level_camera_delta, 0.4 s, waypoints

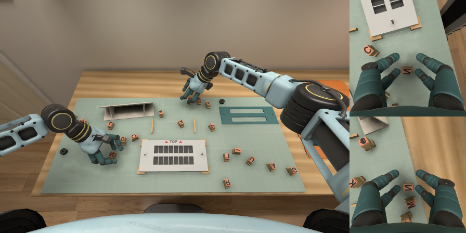R 56 570 478, -41 91 10, 24 0 97, 32, tips 19 -24 131, 19 24 131, -19 24 131, -19 -24 131. L -221 571 205, 41 91 -12, -28 -1 -96, 32, tips 19 24 131, 19 -24 131, -19 -24 131, -19 24 131. Base. Head 0 57. Camera 1429, 0 84 54, 100 0 0

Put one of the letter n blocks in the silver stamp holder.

R500511500500500500499t500500500i500500500m500500500r500500500 L500511500500499500499t500500500i500500500m500500500r500500500
